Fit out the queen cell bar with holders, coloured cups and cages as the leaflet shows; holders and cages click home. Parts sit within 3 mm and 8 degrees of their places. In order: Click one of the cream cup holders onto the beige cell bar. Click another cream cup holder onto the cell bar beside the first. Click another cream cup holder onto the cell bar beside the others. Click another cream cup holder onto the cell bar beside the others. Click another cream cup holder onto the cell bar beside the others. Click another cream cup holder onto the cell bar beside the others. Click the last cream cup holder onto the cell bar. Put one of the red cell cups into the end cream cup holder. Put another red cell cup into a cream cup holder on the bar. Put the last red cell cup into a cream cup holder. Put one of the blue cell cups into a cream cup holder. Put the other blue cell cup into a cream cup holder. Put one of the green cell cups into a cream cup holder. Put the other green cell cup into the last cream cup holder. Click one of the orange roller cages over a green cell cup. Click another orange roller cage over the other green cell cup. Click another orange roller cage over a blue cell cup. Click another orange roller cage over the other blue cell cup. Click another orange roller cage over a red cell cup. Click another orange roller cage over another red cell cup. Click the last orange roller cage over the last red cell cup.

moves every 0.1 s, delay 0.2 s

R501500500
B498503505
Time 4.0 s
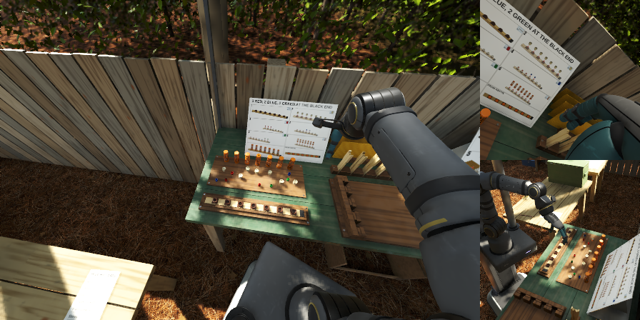C551 R569587337500600500551500586080t513490603i518589604m503590605e549546235

B492511517
B483521533
B475530549
B469537561
B465541569
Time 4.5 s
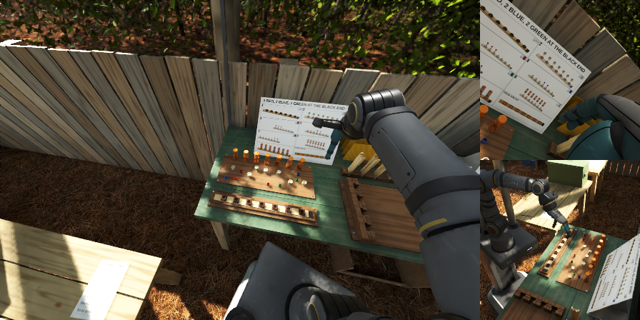C551 R569588337500600500551500586080t513490603i518589604m503590605e548546235

B463543572
B464542570
B467538563
B473531552
B481523537
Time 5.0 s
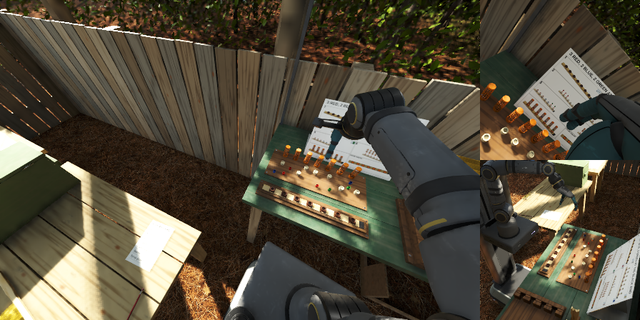C551 R569587337500600500552500586080t513490603i518589604m503590605e549546235

B490512520
hold
hold
hold
hold
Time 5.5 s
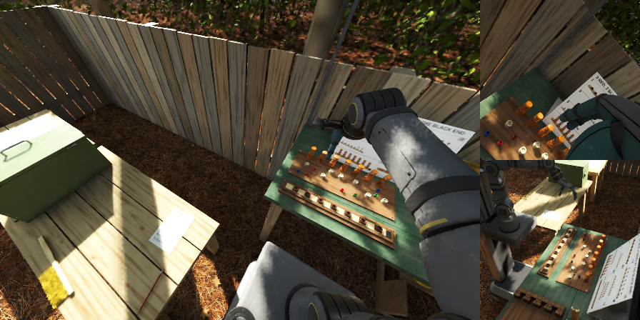C551 R570588337500600500552500586080t513490603i518589604m503590605e549546235

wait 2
R501499500
R501494500e500494500
R501485500e500485500
R501477500e500477500
R501473500e500474500
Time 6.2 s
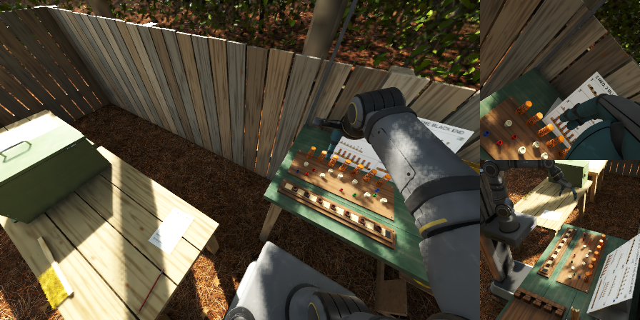C551 R569587337500600500551500586080t513490603i518589604m503590605e549546235

R501475500e500474500
R501482500e500481500
hold
hold
hold
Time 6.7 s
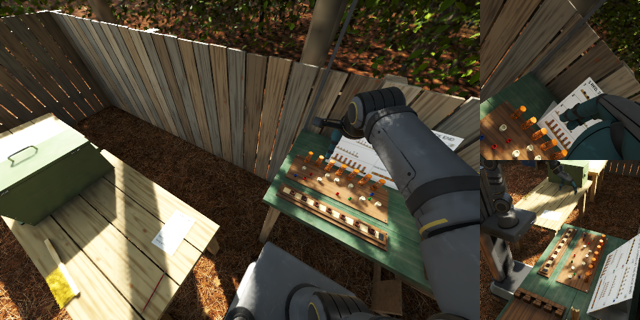C551 R569588337500600500551500586080t513490603i518589604m503590605e549546235

hold
hold
Ri501500500m501500500
Ri502500500
Rm502500500
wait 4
R511503500t500502501i500495501m500497500
R521507499t500508501i500489501m500492500
R536514497t500512501i500486501m500488500
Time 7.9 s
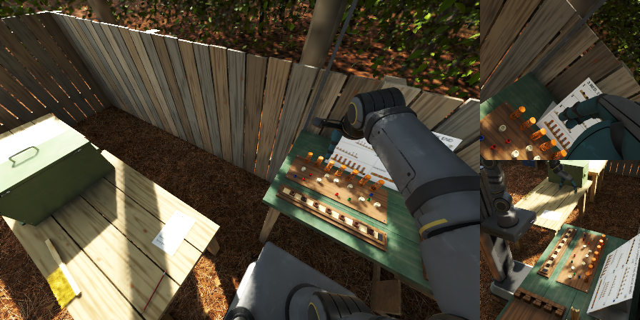C551 R569587337500600500551500586080t513490603i520589604m506590605e549546235

R546520496t500512501i500488500m500488500
R554525495i500489500m500488500
R557529495501500500500t500505499i500489500m500488500
R558532495t500503498i500489500m500488500
R558534494t500507499i500495500m500489500
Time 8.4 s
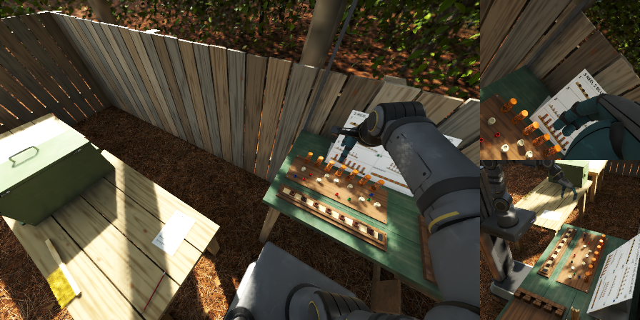C551 R588596335500600500551500586053t513504605i520568606m505571605e550546238

R556535494t500510500i500495500m500495500
R555536495t500511500m500496500
R554537495501501499500t500502500i500496500
R554538495t500507499i500494499m500494499
R553540495t500503500i501500500m500499500
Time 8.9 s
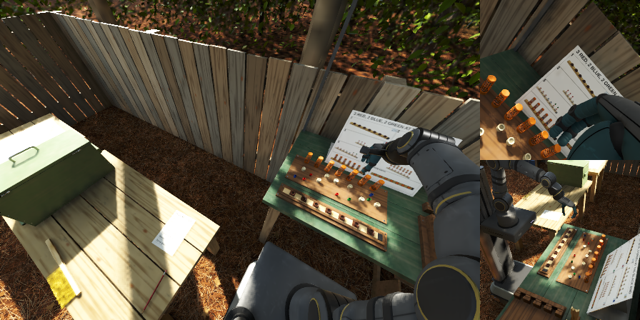C551 R610610333500600501551500586033t513515605i520560606m505561605e555547248

R552541495501500499500t500506499i500499499m500498499
R551543495t500501500i500503500m500502500
R550543495
R548545495
R546546496501500499500
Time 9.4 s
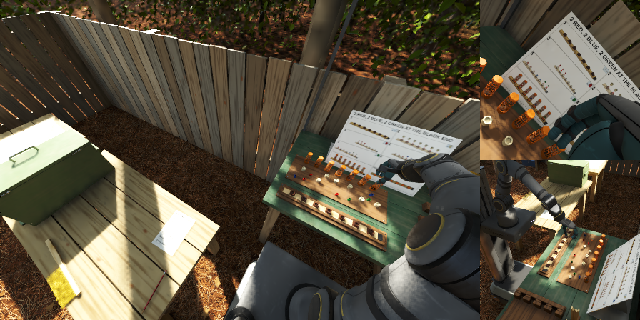C551 R634629331501600502552498586027t513519604i520559605m505559605e567553260

R543549496
R540551497
R534551497
R527549498
R518543499501500499500
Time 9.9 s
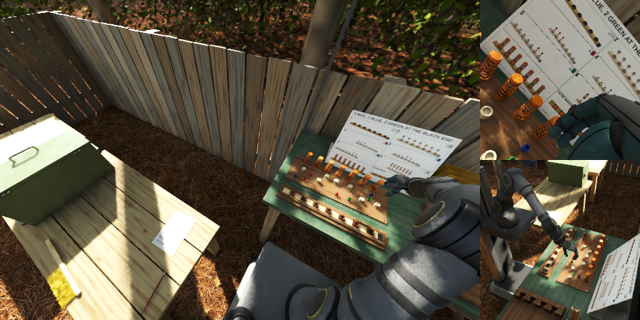C551 R651648329501600502552498585028t513519604i520560605m505560605e585565266

R510536500
R504522500
hold
R500502500
R500500500
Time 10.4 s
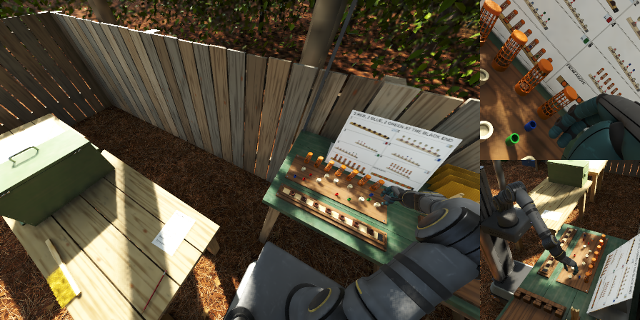C551 R657664329502600503552497585028t513519604i520560605m505560605e593574267

hold
R500501500
R501506499
R501512498
R502516498
R501517498
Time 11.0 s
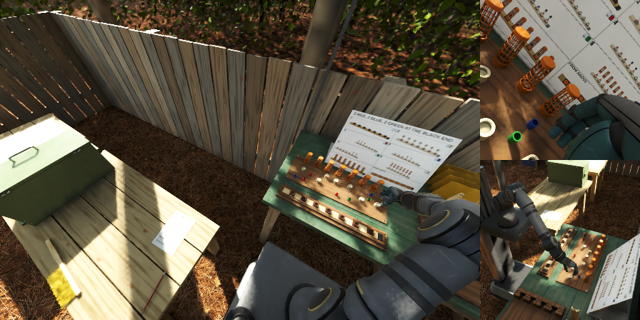C551 R658666328502600503552497585028t513519604i520560605m505560605e594575266

R501516499
R500514500
R500511500
R500509500
hold
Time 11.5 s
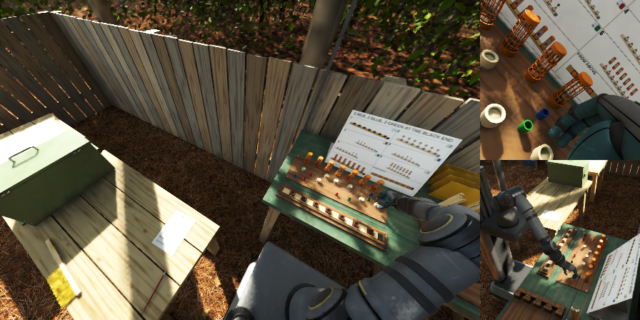C551 R658673328502600503552497585028t513519604i520560605m505560605e597578266

R500502500
hold
hold
Rt500505500i500496500m500496500
R499499499
Ri500496500m500496500
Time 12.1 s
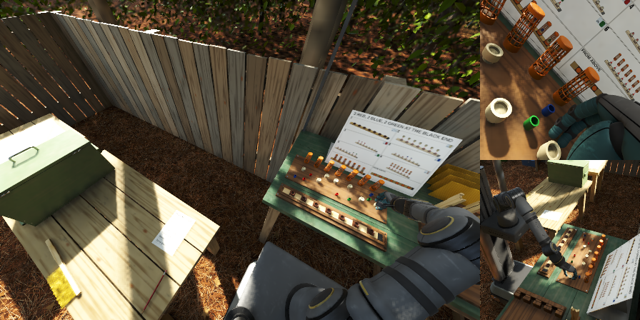C551 R658674328502600503552497585028t513519604i520560605m505560605e598579266

R499499499t500504500i500496500m500496500
Ri500496500m500496500
Rt500503500i500496500m500496500
Ri500499500m500499500
Rt501509497i499496498m500497498
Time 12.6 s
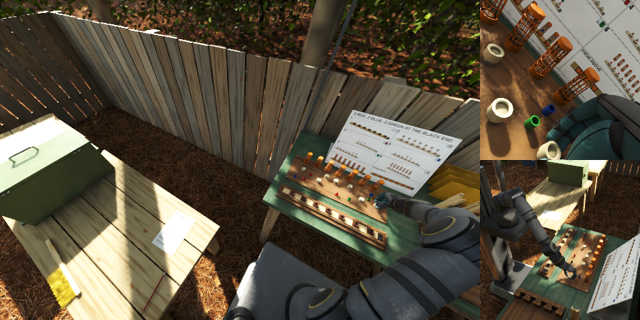C551 R658674328502600503552497585016t513525604i520553605m505553605e598579265

Rt501517494i499493497m500493497
R500499500t501518493i499492497m499492496
R499491499t501517494i499491498m499491497
R497483496i498491497
R489476486
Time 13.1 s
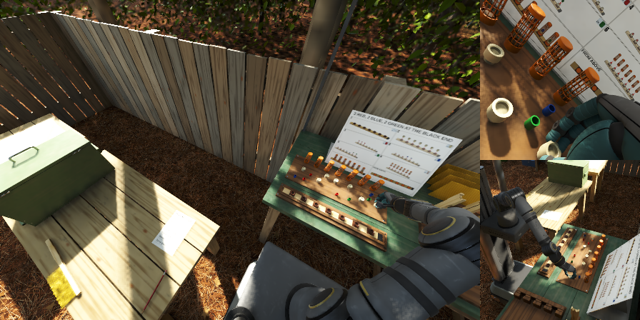C551 R657674328502600503552497585011t513528603i520552605m505552605e597578265

R480475475e485468479
R472478464e484465467
R466484458e485467459
R464490455500500501500e488472452
R463495454500500501500e491479448
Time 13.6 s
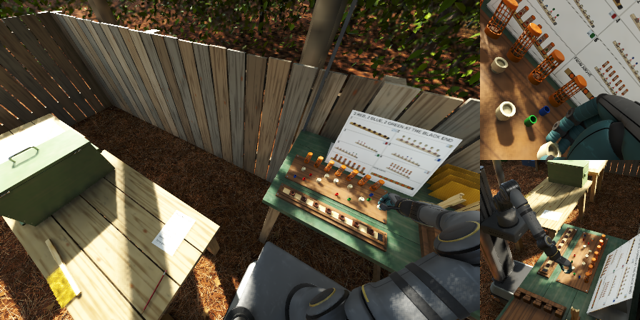C551 R649664317502600503552496585011t513528604i519552605m505552605e592566255

R467500458
R471504463
R478508474
R486510483
R493508493
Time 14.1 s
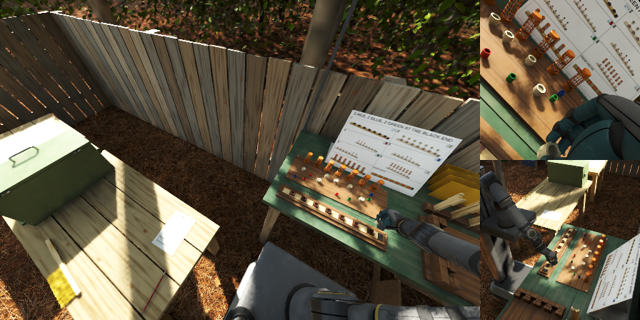C551 R637663301502600503552496585011t513528604i519552605m505552605e591562231

hold
hold
hold
hold
R500502499t501520492i499490497m500490495
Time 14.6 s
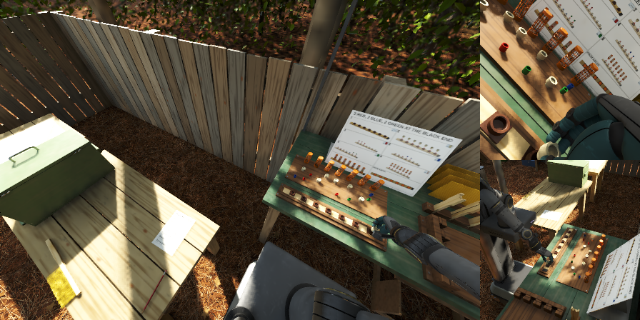C551 R634666298502600503552497585011t513528604i519552605m505552605e594565225

R500503499500500499500
R499503499
R500503500
R500503501499500499500
R500504501
R500504501499500499500
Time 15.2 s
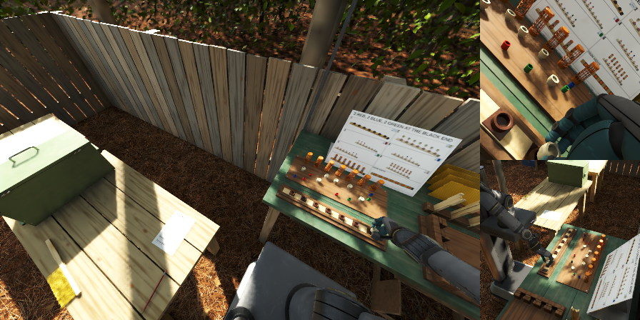C551 R634667298503600503552496585011t512528604i520551605m505552605e595568222

R500505500
hold
hold
hold
R500502500500500499500
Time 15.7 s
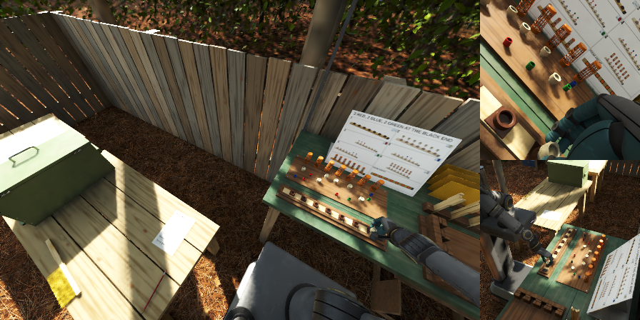C551 R634668298504600502552496585011t512528604i520551605m505552605e597570221

R500503500
R500506500
R501510501
R501510501
R501509500500501500500
hold
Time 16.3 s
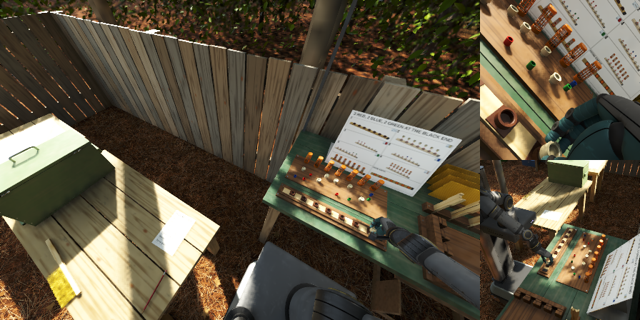C551 R634670299505600503552495585011t512528603i520551605m505552604e599572219

hold
Rt503520492i498490496
Rt502515495i498493498m500492497
R501502500t501505498i499498499m500497499
R501501500t500499500i500501500m500501500
R501500500t500499500i501501500
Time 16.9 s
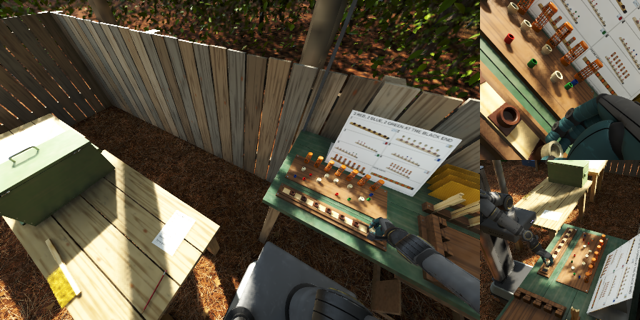C551 R634670298505600503552495585012t512527604i520551605m505552604e599574218

R501498500t500499500i500502500m500502500
R501489501t500498500i500502500m500503500e492488505
R501482504t500495500i500507500m500506500e487478513
R505481520500499501500t501494500e490478530
R510486539m500503501e497484547
